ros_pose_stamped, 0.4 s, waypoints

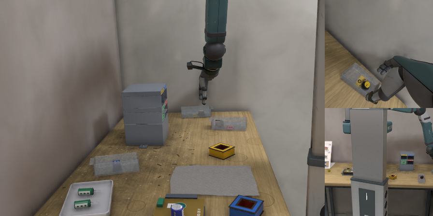R 386 -489 70, 10 4 -99, 40 -92 0, 67, tips 15 6 124, 21 88 126, 4 88 125. Base. Camera -73 813 386, 43 -87 -24, -90 -43 -6
pose: {position: {x: 0.3855, y: -0.4892, z: 0.0697}, orientation: {x: -0.977, y: -0.205, z: -0.051, w: 0.012}}
gripper: {position: 0.0673}
thumb: {thumb_x: 0.0150, thumb_y: 0.0056, thumb_z: 0.1245}
index: {index_x: 0.0211, index_y: 0.0879, index_z: 0.1258}
middle: {middle_x: 0.0039, middle_y: 0.0878, middle_z: 0.1251}
base: {forward: 0.0000, left: 0.0000, turn_left: 0.000}

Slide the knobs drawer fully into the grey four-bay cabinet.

pose: {position: {x: 0.3855, y: -0.4892, z: 0.0421}, orientation: {x: -0.977, y: -0.205, z: -0.053, w: 0.013}}
gripper: {position: 0.0674}
thumb: {thumb_x: 0.0151, thumb_y: 0.0053, thumb_z: 0.1245}
middle: {middle_x: 0.0040, middle_y: 0.0874, middle_z: 0.1251}
